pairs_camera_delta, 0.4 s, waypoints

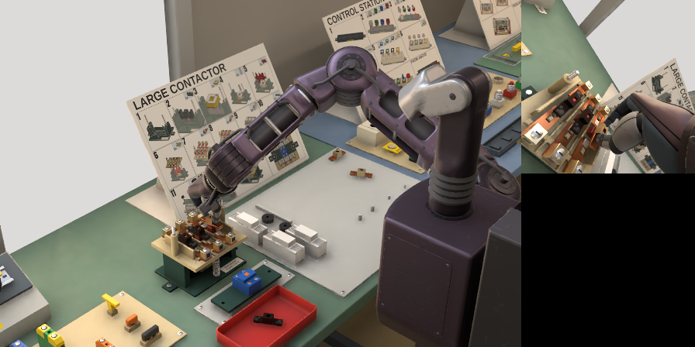R -97 83 1545, 19 71 68, -74 -35 58, 7, tips 13 26 104, 13 53 105, 5 38 55, -9 35 49, -18 34 45. Base. Camera 979, -1 -85 -52

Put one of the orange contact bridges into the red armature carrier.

position x=+0 y=+6 z=+4 grip=-7 thumb thumb_x=+0 thumb_y=+5 thumb_z=-1 index index_x=+0 index_y=-5 index_z=-1 middle middle_x=+0 middle_y=+0 middle_z=+0 ring ring_x=+0 ring_y=+0 ring_z=+0 little little_x=+0 little_y=+0 little_z=+0 | base forward=+0 left=+0 turn_left=+0.0
